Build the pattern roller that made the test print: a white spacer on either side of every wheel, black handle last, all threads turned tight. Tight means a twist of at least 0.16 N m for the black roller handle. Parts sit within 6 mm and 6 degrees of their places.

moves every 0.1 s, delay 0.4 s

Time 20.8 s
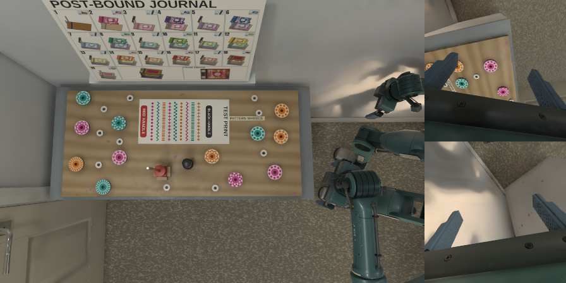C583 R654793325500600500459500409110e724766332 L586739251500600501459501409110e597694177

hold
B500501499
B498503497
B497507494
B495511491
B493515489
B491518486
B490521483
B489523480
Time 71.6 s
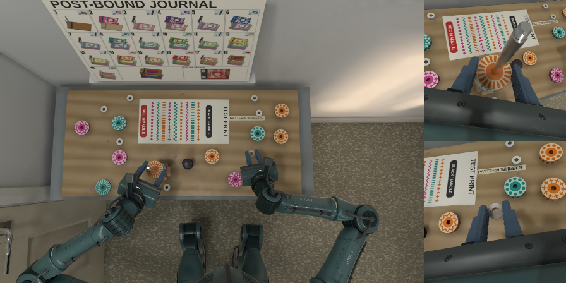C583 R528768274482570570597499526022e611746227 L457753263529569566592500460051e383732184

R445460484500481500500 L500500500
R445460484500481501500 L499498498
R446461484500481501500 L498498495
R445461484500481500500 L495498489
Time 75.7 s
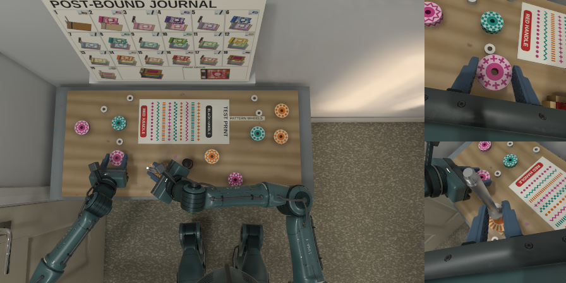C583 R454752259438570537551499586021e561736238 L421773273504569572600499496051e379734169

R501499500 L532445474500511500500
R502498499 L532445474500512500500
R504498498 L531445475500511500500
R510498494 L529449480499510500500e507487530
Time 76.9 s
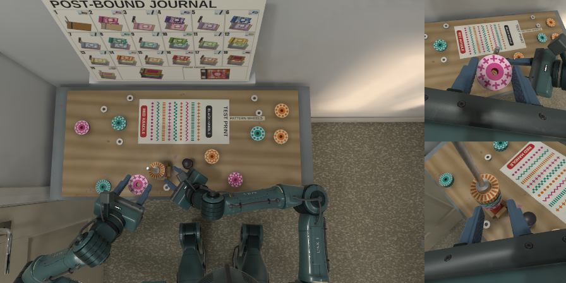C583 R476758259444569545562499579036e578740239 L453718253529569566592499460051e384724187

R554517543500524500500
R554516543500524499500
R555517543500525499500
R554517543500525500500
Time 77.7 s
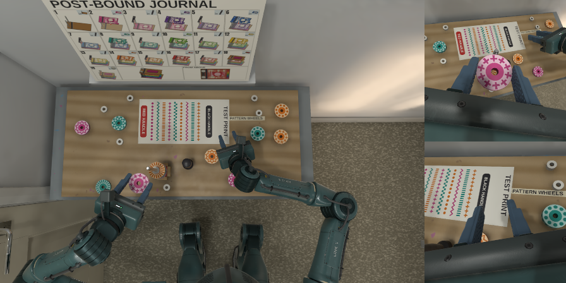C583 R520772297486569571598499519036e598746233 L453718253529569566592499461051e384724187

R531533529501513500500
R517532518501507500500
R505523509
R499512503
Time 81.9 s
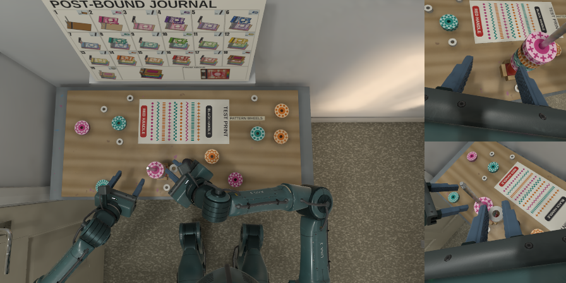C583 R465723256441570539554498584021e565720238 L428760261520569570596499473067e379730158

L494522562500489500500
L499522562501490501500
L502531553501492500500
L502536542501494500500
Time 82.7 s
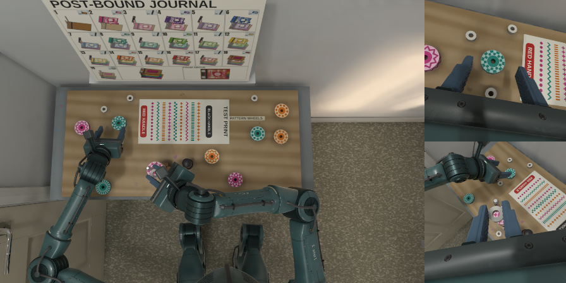C583 R459720256439570537551499586021e560717237 L413783304500569572600500500067e387743194

hold
hold
hold
R492500505 L501505500
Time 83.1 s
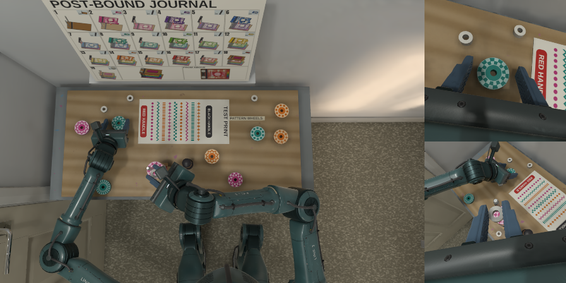C583 R460720256439570537551499586021e560717237 L414789308499569573600500501067e390746197

R485500510 L501510500
R484501510 L500512500
R489502507 L500508500500500500460
R495504504 L500504501500500500460
R498507501 L500502502500500500460
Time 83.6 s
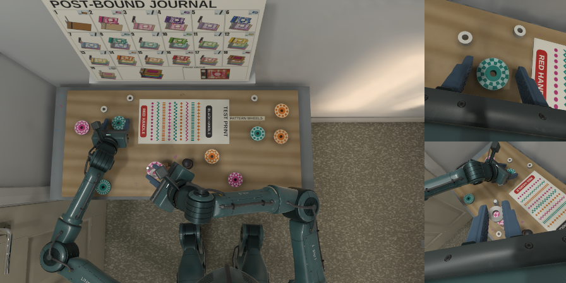C583 R458720258439570537551499586021e557717236 L414790308499569573600500501067e390747197

R500510500 L500501501500500500460
R501513500 L501500501500500500460
R501520500 L501500500500500500490
R500528500 L500499500500500500490
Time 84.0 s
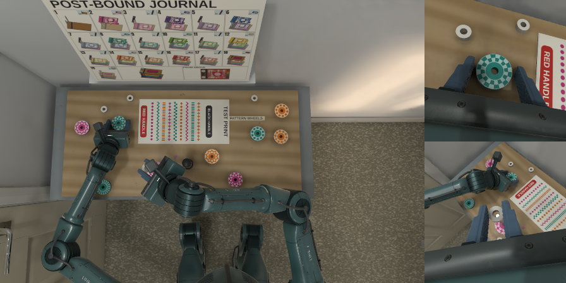C583 R453722260439570537551499586021e554718236 L414793308499569573600500501052e390747197

R499542500 L500493500500500500490
R500551500 L500483499
R501550500 L503468495500501500500
R500540499 L507456488500502500500
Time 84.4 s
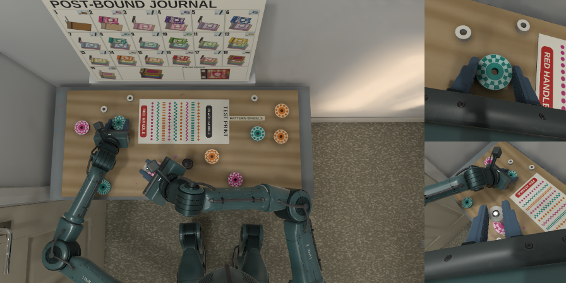C583 R454728260439570537551499586021e556723237 L414793308499569573600500501051e390747198

R500524499 L513453477499505500500
R500512500500500499515 L520455467500507500500
L523457461500508500500
R500499500 L524458459500508500500
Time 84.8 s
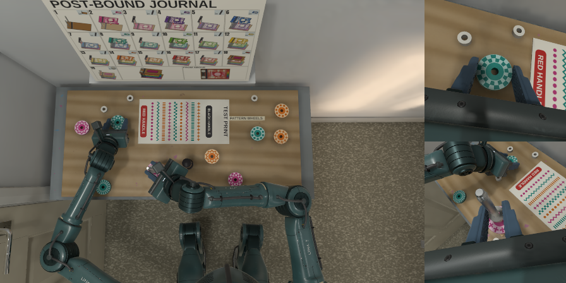C583 R453747260439570537551499586021e560734238 L415784307500569573600500500051e388743196

R502498499 L525459458499509500500
R504498497 L525459458499509500500
R510498494 L525458459500508500500
R517498490 L525459459500508499500
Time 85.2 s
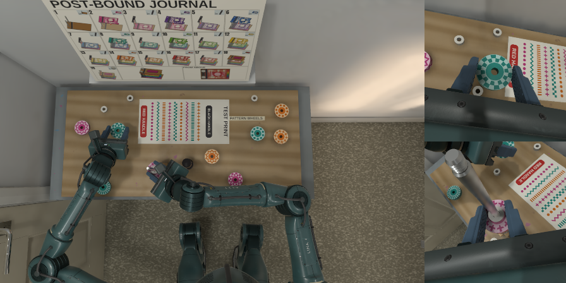C583 R453752260439570537551499586036e560736238 L423765293507569572600500491051e384737187

R531498481 L525459459499509499500
R544498475500500500530 L524459459499509500500
R555500482500503500500 L525458459500509500500e501487498
R561505496500506500500 L524459460500508500500
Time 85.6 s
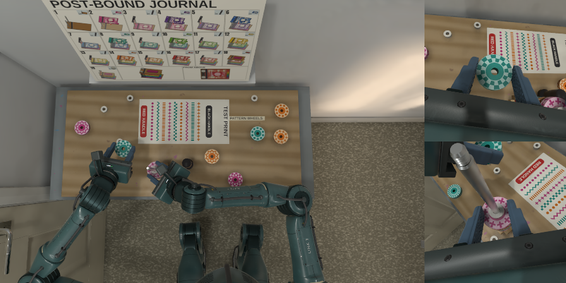C583 R456751258439570537551498586036e564736239 L434747275515568571598500479051e381733180

R560511515499510500500 L522464468500507500500
R557515531499513500500 L519471479499506500500
R554518540499514500500 L515479495
R553518541500514499500 L511487505
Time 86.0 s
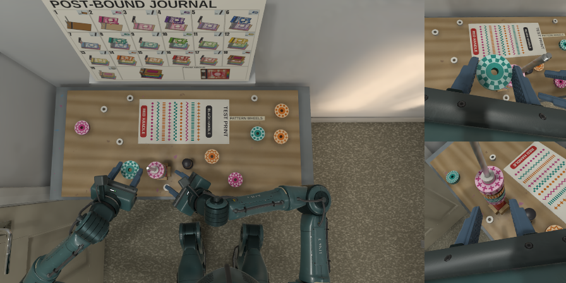C583 R476751251440569539553498585052e583738238 L445730258524568569594500467051e381728178

R553518541500515499500 L506494507
R553517541500515500500
R554517542500514500500
R553517541500514500500
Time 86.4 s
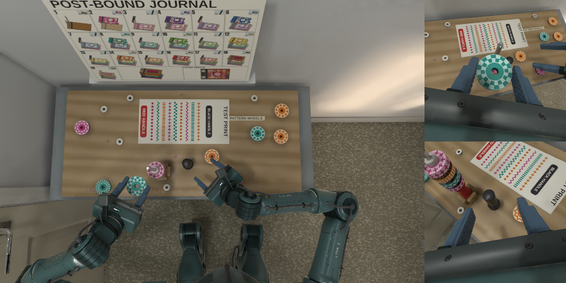C583 R499757264447570549568499574066e602743232 L452719251529569566592500461051e384724186

R553517540500515500500
R553517540500515500500
R553517540501514499500
R553517540501514499500
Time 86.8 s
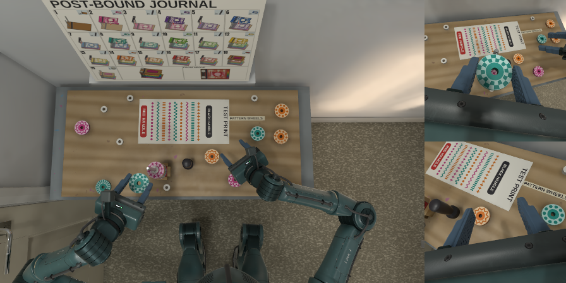C583 R524766284460570560583499556066e614746224 L453718253529569566592500461051e384724187

R553518540500514500500
R551519539500514500500
R541527534500512500500
R527534527500508500500
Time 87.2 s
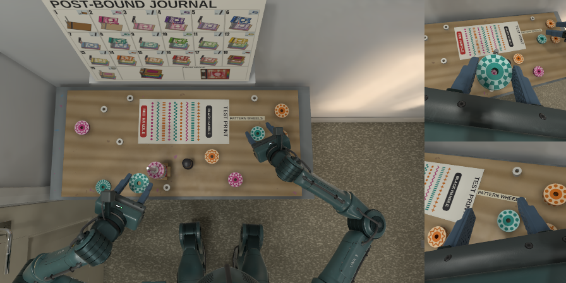C583 R546773302474570567593499537066e620748220 L453718253529569566592499461051e384724187

R513531518
R503523509501501500500
R499511503
R498504500
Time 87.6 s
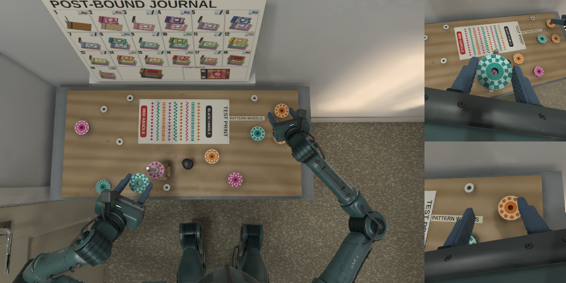C583 R563784317485570569598499522066e619751220 L453718253529569566592500461051e384724187

R499500500
hold
L501500502
L504499509
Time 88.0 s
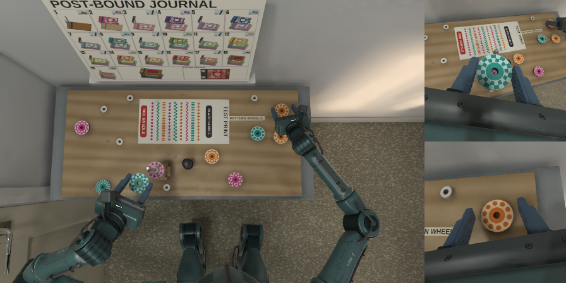C583 R564790319486570570598499521066e617754220 L453718253529569566592499461051e384724187

L508499517
L510500521
L509501520
L506502514
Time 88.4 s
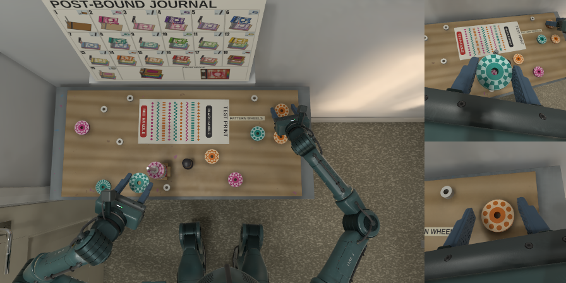C583 R563790319486570570598499521066e617754220 L453718254529569566592499461051e385724188

L504503508
L502505504
L500507502
L499509500
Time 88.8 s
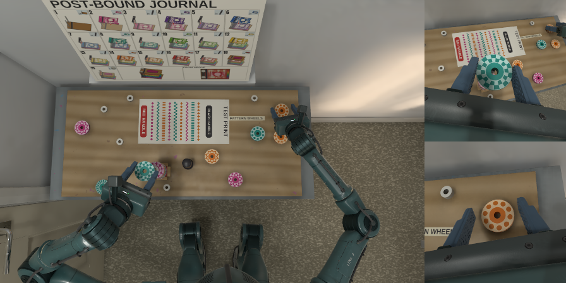C583 R563791319486570570598499521066e617754220 L457718262529569566592500461051e388723196

L500512499
L500519499
L500526500
L500538500e491512484
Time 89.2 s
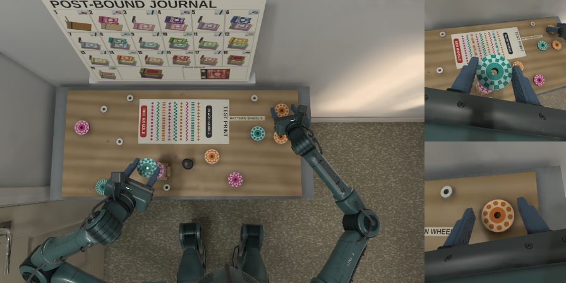C583 R563790319486570570598499521066e617754220 L457721263528569566592500461051e388725195

L500547500e490511480
L500545500e491512483
L500536500
L500523500
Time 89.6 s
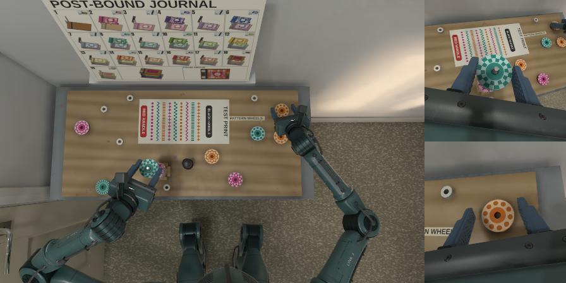C583 R563790319486570570598499521066e617754220 L457732263528569567592500461051e385728191

L500511500500500500515
hold
L500499499
L499498498
